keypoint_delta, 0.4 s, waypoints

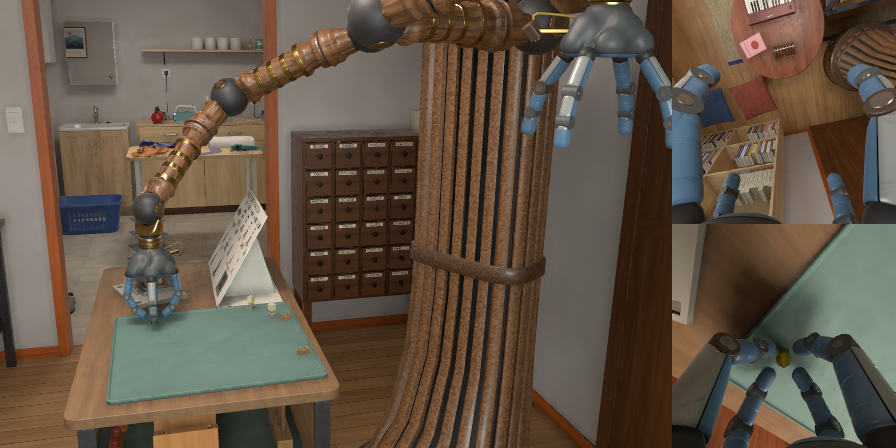R -485 681 1676, -1 100 0, 24 0 -97, 38, tips 0 -29 179, 28 0 179, 0 29 179, -29 0 179. L 392 114 1006, 0 100 0, -72 0 70, 195, tips 0 110 179, 110 0 179, 0 -110 179, -110 0 179. Base. Camera 721, 0 25 97, 100 -1 0

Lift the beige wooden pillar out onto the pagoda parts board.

R501451501499500505501500496t500500500i500500500m500500500r500500500 L500500500501500500501500500 B500500500
